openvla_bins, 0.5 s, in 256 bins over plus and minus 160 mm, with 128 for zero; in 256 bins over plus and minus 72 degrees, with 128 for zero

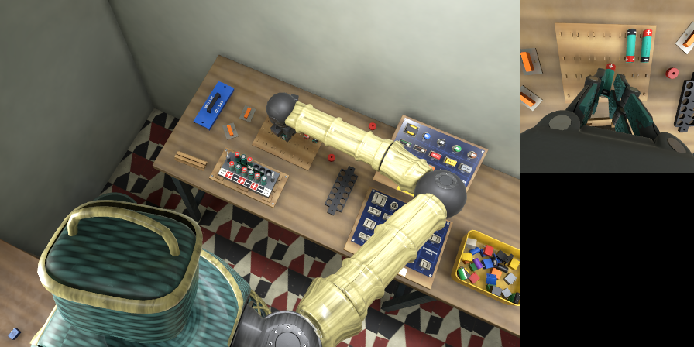R 90 -139 1521, 13 20 97, 73 64 -23, 17. Base. Camera 2269, 1 -35 -94

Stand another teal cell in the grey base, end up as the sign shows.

100 153 105 106 111 151 0 128 128 128
